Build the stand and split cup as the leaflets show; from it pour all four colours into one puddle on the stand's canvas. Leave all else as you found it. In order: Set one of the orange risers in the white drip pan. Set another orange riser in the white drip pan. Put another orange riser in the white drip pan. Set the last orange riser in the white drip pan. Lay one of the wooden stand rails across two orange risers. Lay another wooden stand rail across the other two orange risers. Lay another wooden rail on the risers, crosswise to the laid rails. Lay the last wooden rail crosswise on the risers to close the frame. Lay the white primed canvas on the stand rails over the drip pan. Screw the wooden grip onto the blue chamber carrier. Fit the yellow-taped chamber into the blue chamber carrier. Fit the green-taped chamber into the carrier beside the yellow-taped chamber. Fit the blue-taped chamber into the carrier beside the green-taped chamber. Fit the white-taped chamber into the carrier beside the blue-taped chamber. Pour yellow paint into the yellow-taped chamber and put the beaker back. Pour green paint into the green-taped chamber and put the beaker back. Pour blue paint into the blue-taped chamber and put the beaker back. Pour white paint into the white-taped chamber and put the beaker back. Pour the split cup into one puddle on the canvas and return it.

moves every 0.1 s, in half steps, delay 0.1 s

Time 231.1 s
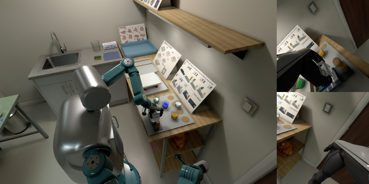C542 R561701320492596526596500529071t515488623i516605624m506543574e497642243 L519709413500600500403500474050t515485624i520421625m504420625e473633471

hold
hold
hold
Lt504466491i500519497
Lt503466491
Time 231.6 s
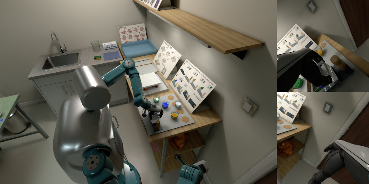C542 R561701320492596526596500529071t515488623i516605624m506543574e497642243 L519711413500600500403500474050t515485624i520421625m504420625e473634471

hold
Lt501466491
Lt500466491
hold
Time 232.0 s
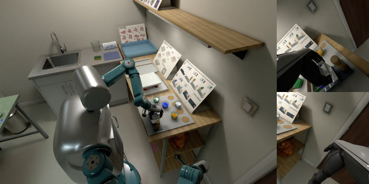C542 R561701320492596526596500529071t515488623i516605624m506543574e497642243 L519711413500600500403500474050t515485624i521420625m504420625e473634471

hold
hold
hold
hold
hold
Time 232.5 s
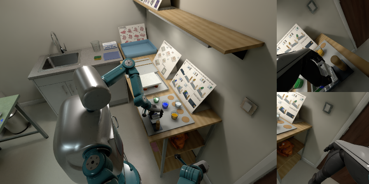C542 R561701320492596526596500529071t515488623i516605624m506543574e497642243 L519711413500600500403500474050t514485624i521420625m504420625e473634471

hold
L499502504
L498504510500498500500
L498506510
L499506506
L500510502
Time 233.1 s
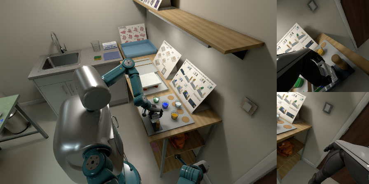C542 R561701320492596526596500529071t515488623i516605624m506543574e497642243 L519711414500600500404500473050t514485624i521420625m504420625e472634472

L500514500
L500518500
L500518500
hold
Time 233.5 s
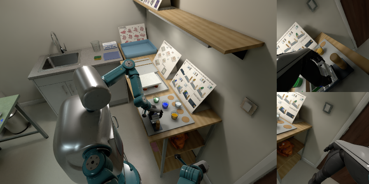C542 R561701320492596526596500529071t515488623i516605624m506543574e497642243 L518714414500600500404500473050t514485624i521420625m504420625e473637471

hold
hold
L502508500
L502518500
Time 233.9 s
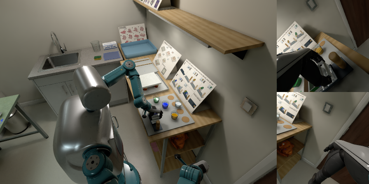C542 R561701320492596526596500529071t515488623i516605624m506543574e497642243 L518716414500600500404500473050t514485624i521420625m504420625e473637471

L500522500
L500530502500500500500
L500536502e507516493
L499540504
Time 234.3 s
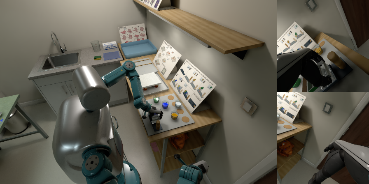C542 R561701320492596527596500529071t515488623i516605624m506543574e497642243 L519716414501600500404501473050t513486624i521421625m504420625e474638471

L497540504
hold
L497538504
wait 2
L497518504
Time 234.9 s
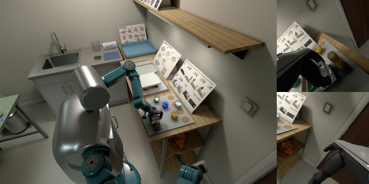C542 R560701320492596527596500529071t515488623i516605624m506543574e497642243 L519717414502600500404501473050t513486624i520422625m504421624e474638471

L497496504
L498476502
L498456500
L498440498e489458502
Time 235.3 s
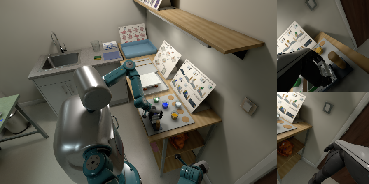C542 R561701320492596526596500529071t515488623i516605624m506543574e497642243 L519714414500600500404500473050t513485624i521421625m504420625e473635472

L500440500e487456503
L502440500e485462503
L500444500e485466505
L500458500500508500500e485476505
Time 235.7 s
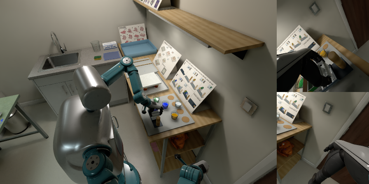C542 R561701320492596526596500529071t515488623i516605624m506543574e497642243 L519701414500600500404500473050t513485624i521421625m504420625e470627473

L502474500500516500500e481486512
L504488503500526500500e476492519
L503496505500534500500
L504500503500538500500
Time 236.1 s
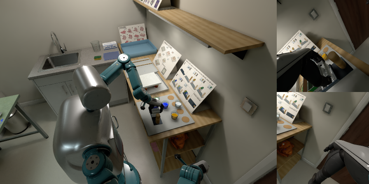C542 R561701320492596526596500529071t515488623i516605624m506543574e497642243 L519697414500600500401500487050t513485624i521421625m504420625e465625476

L504500503500540500500
L504500503500540500500
L504500503500540500500
L504500503500540500500
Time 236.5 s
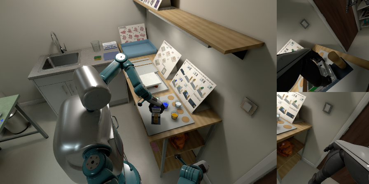C542 R561701320492596526596500529071t515488623i516605624m506543574e497642243 L520697415500600500401500515050t513485624i521421625m504420625e460627480

L503500505500540500500e482492509
L503500505500540500500
L505498503500540500500
L505498503500540500500
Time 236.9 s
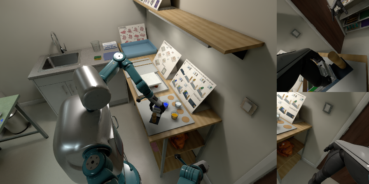C542 R561701320492596526596500529071t515488623i516605624m506543574e497642243 L520697416500600500410500543050t513485624i521421625m504420625e456625482

L504500503500542500500
L504500503500542500500
L504500503500540500500
L504500503500540500500
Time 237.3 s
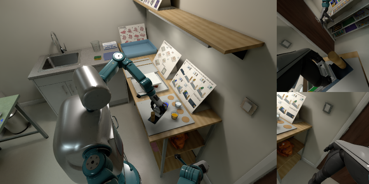C542 R561701320492596526596500529071t515488623i516605624m506543574e497642243 L521697416499600500426500567050t513485624i521421625m504420625e456627482

L504500503500542500500
L503500505500542500500
L503500505500540500500
L504500503500540500500
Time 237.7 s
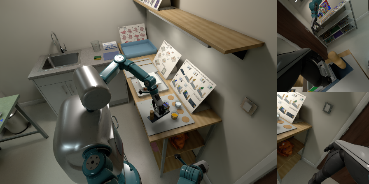C542 R561701320492596526596500529071t515488623i516605624m506543574e497642243 L522697417499600499448500586050t513485624i521421625m504420625e458633483

L504500503500542498500e520518490
L504500503500542498500
L504498503500540500500
L503500505502540500500
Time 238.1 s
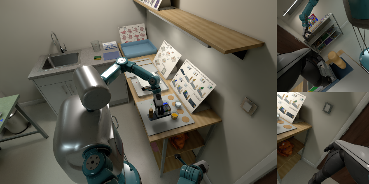C542 R561701320492596526596500529071t515488623i516605624m506543574e497642243 L523697418499600499475500597050t513485624i521421625m504420625e462637480

L503500505502540500500
L505500503500540500500
L505500503500540500500
L504500503500540500500e530504475
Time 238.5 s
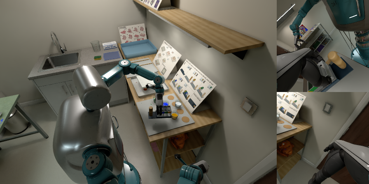C542 R561701320492596526596500529071t515488623i516605624m506543574e497642243 L524697419499600500504500600050t513485624i521421625m504420625e468640476

L503500505500540500500
L505498505500540500500
L505498505500540500500
L504500503502540498500
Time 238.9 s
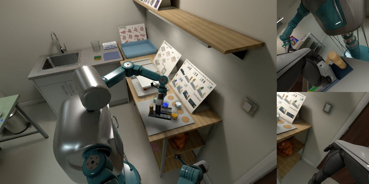C542 R561701320492596526596500529071t515488623i516605624m506543574e497642243 L524697420499600500532501595050t513485624i521421625m504420625e474641471

L504500503502540498500e529498467
L504500503500540500500
L505498505500540500500
L505500505500540500500
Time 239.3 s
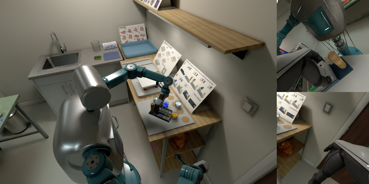C542 R561701320492596526596500529071t515488623i516605624m506543574e497642243 L525697420499600500558500581050t513485624i521421625m504420625e480642464

L504498503500538500500
L502500502502532500500
L502502502502526500500
L502508502500516500500e509496486
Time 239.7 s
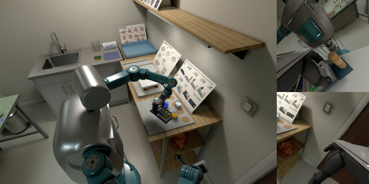C542 R561701320492596526596500529071t515488623i516605624m506543574e497642243 L526697421500600500577500564050t513485624i521421625m504420625e484642458

L502516500500508500500
L502522500
L500526500
L500528500
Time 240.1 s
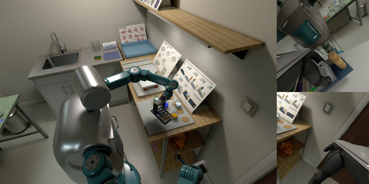C542 R561701320492596526596500529071t515488623i516605624m506543574e497642243 L526700421499600500581500559050t513485624i521421625m504420625e485644457

L500528500
L500528500
L500528500
L500526500
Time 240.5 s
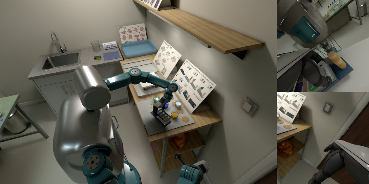C542 R561701320492596526596500529071t515488623i516605624m506543574e497642243 L526707421499600501580500559050t513485624i521421625m504420625e485647456

L500526500
L500528500
L500526500
L498516500
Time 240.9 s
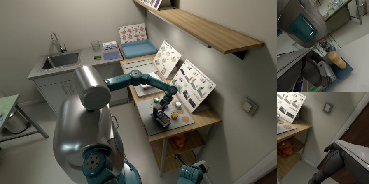C542 R561701320492596526596500529071t515488623i516605624m506543574e497642243 L526712421499600501580500559050t513485624i521421625m504420625e485650456

hold
hold
hold
L502508500
L502516500
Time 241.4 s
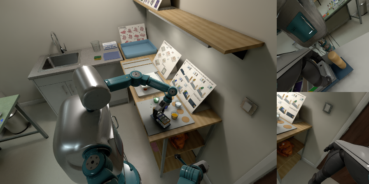C542 R561701320492596526596500529071t515488623i516605624m506543574e497642243 L526714421499600501580500559050t513485624i521421625m504420625e485651456

L500514500
hold
hold
hold
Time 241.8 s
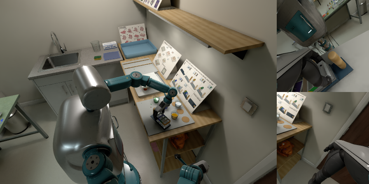C542 R561701320492596526596500529071t515488623i516605624m506543574e497642243 L526716421500600501580500559050t513485624i521421625m504420625e485652455

hold
L498502500t503482498i500510499m500507499
Lt500499500i500501500m500501500
Lt500501500i500499500m500499500
Lt500501500i500498500m500498500
Li500497500m500497500
Lt500501500i500497500m500497500
Lt501506500i500494500m500494500
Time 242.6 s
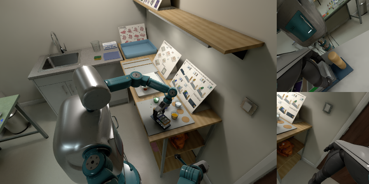C542 R561701320492596526596500529071t515488623i516605624m506543574e497642243 L526716421499600501580500559056t513489624i521418625m504418625e485652455

Lt502506500i500496500m500496500
Lt502504500i500498500m500499500
Lt501500500
Lm500501500
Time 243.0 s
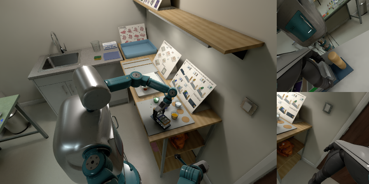C542 R561701320492596526596500529071t515488623i516605624m506543574e497642243 L526716421499600501580500559064t515493624i521414625m504414625e485652455

hold
Lt501499500
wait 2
L500480500t500504500i500495500m500495500e502482502
L502458500
L504440501500498500500t500504500
L504436501500492502500
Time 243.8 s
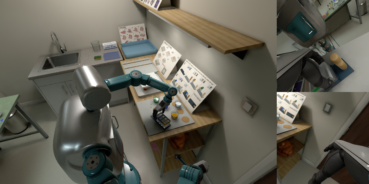C542 R561701320492596526596500529071t515488623i516605624m506543574e497642243 L526711421499600501580500560071t515496624i521410625m504410625e485648456

L511454504499480506500
L519480508498470510500
L523496509498466512500
L523500509498464512500
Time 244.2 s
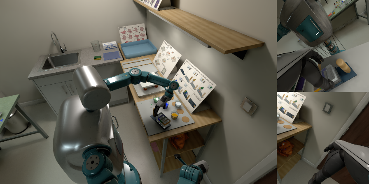C542 R561701320492596526596500529071t515488623i516605624m506543574e497642243 L529703422495600499570504571072t515497624i521409625m504409625e485647455

L521500508498464512500
L521500508498464512500e504504489
L523500509498462510500
L522498511500462510500
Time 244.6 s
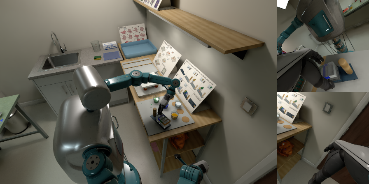C542 R561701320492596526596500529071t515488623i516605624m506543574e497642243 L533703424487599495548511587072t515497624i521409625m504409625e486648453

L520500510500464512500
L523500509498464512500
L523500509498464510500
L522500511498464510500
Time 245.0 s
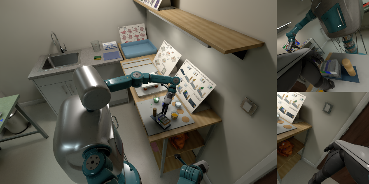C542 R561701320492596526596500529071t515488623i516605624m506543574e497642243 L537702426480598490523515596072t515497624i521409625m504409625e487651451

L520500510498464512500
L520500510498462512500
L520500510498462510500
L522498511498464510500
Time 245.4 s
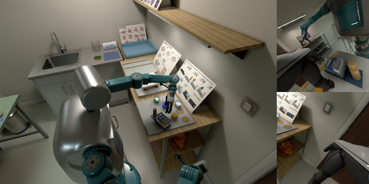C542 R561701320492596526596500529071t515488623i516605624m506543574e497642243 L542702428476596482495517598072t515497624i521409625m504409625e487652452

L520498510498464512500
L521500508498464512500
L520500510500464512500
L520500510500464510500
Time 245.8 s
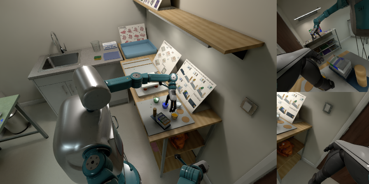C542 R561701320492596526596500529071t515488623i516605624m506543574e497642243 L546702429474593474468517593072t515497624i521409625m504409625e485653455

L520500510498464510500
L520500510498462510500
L520500510498462512500
L520500510498464512500
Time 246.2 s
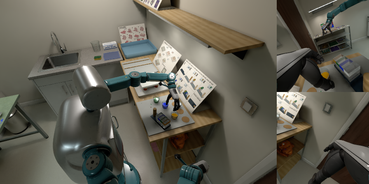C542 R561701320492596526596500529071t515488623i516605624m506543574e497642243 L550702431474591467443514581072t515497624i521409625m504409625e482653460

L520500510498464510500
L520498510498464510500
L518498512498462510500
L518500510498462512500
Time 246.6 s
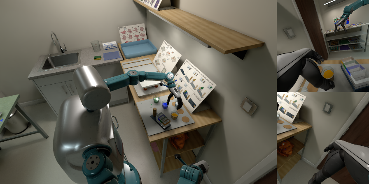C542 R561701320492596526596500529071t515488623i516605624m506543574e497642243 L554701433477588459423510563072t515497624i521409625m504409625e478653465

L518500510498464512500
L521498508498466510500
L517500508498468508500
L513500507498472508500
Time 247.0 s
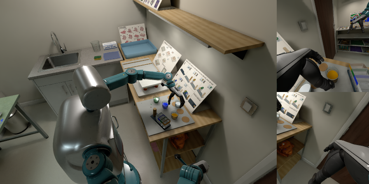C542 R561701320492596526596500529071t515488623i516605624m506543574e497642243 L559701434482586452409504542072t515497624i521409625m504409625e476652469

L509498506499480506500
L507500504499488504500
L504500501500494502500
hold
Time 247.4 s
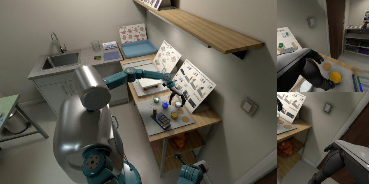C542 R561701320492596526596500529071t515488623i516605624m506543574e497642243 L560701435485585449404500529072t515497624i521409625m504409625e475651470

hold
hold
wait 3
L498518489
L494536478
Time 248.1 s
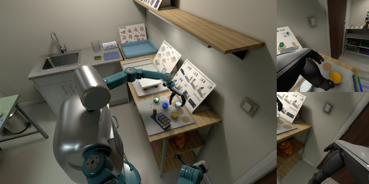C542 R561701320492596526596500529071t515488623i516605624m506543574e497642243 L560701435485585449404500529072t515497624i521409625m504409625e475651470

L492550470
L490552469
L490550469
L493542474
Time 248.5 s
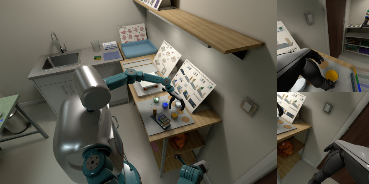C542 R561701320492596526596500529071t515488623i516605624m506543574e497642243 L559711429485585449404500529072t515497624i521409625m504409625e474656469

L494534480
L495526485
L498514491
hold
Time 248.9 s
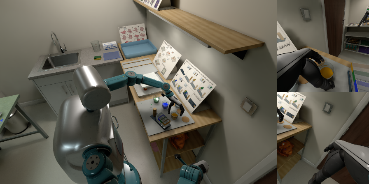C542 R561701320492596526596500529071t515488623i516605624m506543574e497642243 L558718425485585449404500529072t515497624i521409625m504409625e474659469

hold
hold
Lt500495500i500505500m500505500
hold
Lt500495500i500505500m500505500
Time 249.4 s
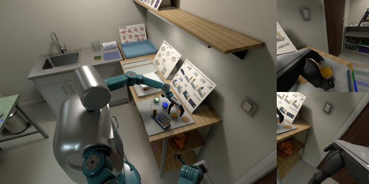C542 R561701320492596526596500529071t515488623i516605624m506543574e497642243 L558718425485585449404500529066t515494624i521413625m504413625e474659468

Lt500495500i500505500m500505500
Lt500495500i500505500m500505500
Li500505500m500505500
Lt500496500i500505500m500505500
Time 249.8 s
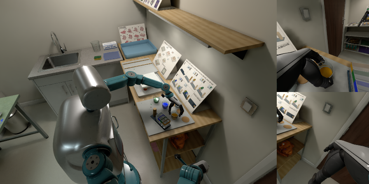C542 R561701320492596526596500529071t515488623i516605624m506543574e497642243 L558718425485585449404500529055t515489624i521419625m504419625e474659468

Lt500496500i500505500m500505500
Lt500501500i500501500m500505500
Lt500494500i500503500m500501500
Lt500487499i500506499m500502499
Lt501480498i500510499m500503499
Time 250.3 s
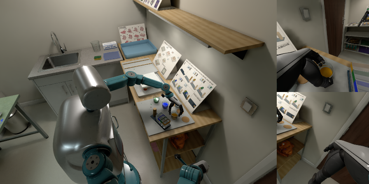C542 R561701320492596526596500529071t515488623i516605624m506543574e497642243 L558718425485585449404500529051t515487625i521421626m504421625e474659469

Lt501483498m500505499
Lt501482497i500512498m500508498
Li499513498m500508499
hold
hold
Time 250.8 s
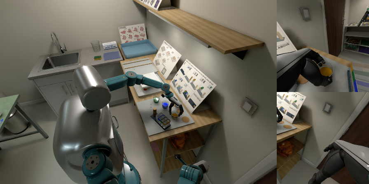C542 R561701320492596526596500529071t515488623i516605624m506543574e497642243 L558718425485585449404500529047t515485624i521422625m504422625e474659468

L500480500e501480504
L500458500
L500430500
L498420498502502500500
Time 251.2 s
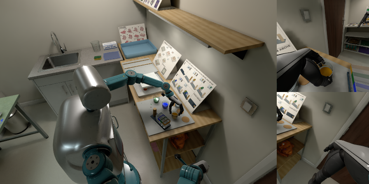C542 R561701320492596526596500529071t515488623i516605624m506543574e497642243 L558712425485585449404500529047t515485624i521423625m504423625e474654470

L494426491504510499500
L486444481509520496500
L479464473511528494500
L478476469514532493500
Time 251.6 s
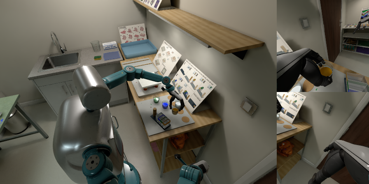C542 R561701320492596526596500529071t515488623i516605624m506543574e497642243 L555699423482587455407501538047t515485624i521423625m504423625e474647471

L476484467514532493500e508478491
L478486469514528493500
L479492473514520493500
L482498480514512493500
